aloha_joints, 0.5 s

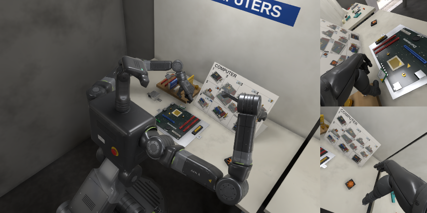R joints 150 86 -86 107 97 -108 22, 341 -444 334, 0 0 -100, 100 0 0, 96, tips 15 -12 123, 21 106 124, 4 106 125, -13 107 122, -28 104 102. L joints 93 25 -83 78 112 -70 -40, 518 16 59, -10 3 -99, 2 100 3, 29, tips 16 -16 108, 16 -77 109, 6 -44 74, -10 -40 66, -21 -39 59. Torso joints 202. Base. Camera -424 -666 1110, 53 49 -69, 69 -72 1
[1.628, 0.435, -1.444, 1.355, 1.954, -1.224, -0.707, 0.30, 0.016, -0.016, 0.108, 0.016, -0.077, 0.109, 0.006, -0.044, 0.074, -0.010, -0.040, 0.066, -0.021, -0.039, 0.059, 2.619, 1.499, -1.506, 1.871, 1.691, -1.882, 0.390, 1.00, 0.015, -0.012, 0.123, 0.021, 0.106, 0.124, 0.004, 0.106, 0.125, -0.013, 0.107, 0.122, -0.028, 0.104, 0.102, 0.202, 0.000, 0.000, 0.000]

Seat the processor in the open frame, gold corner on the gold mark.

[1.601, 0.405, -1.470, 1.242, 2.003, -1.250, -0.430, 0.31, 0.016, -0.016, 0.106, 0.016, -0.078, 0.107, 0.006, -0.044, 0.075, -0.010, -0.040, 0.065, -0.021, -0.039, 0.060, 2.619, 1.499, -1.506, 1.871, 1.691, -1.882, 0.391, 1.00, 0.015, -0.012, 0.123, 0.021, 0.106, 0.124, 0.004, 0.106, 0.125, -0.013, 0.107, 0.122, -0.028, 0.104, 0.102, 0.202, 0.000, 0.000, 0.000]
